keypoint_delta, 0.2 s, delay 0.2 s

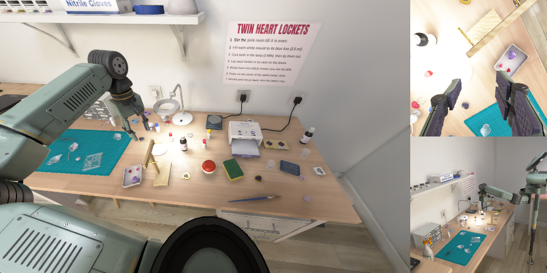R -262 371 403, 1 100 -1, -62 0 -78, 52. Base. Head 4 45. Camera 580, 0 71 71, 100 0 0

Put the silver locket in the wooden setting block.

R431531590497501503497501503 B500500500
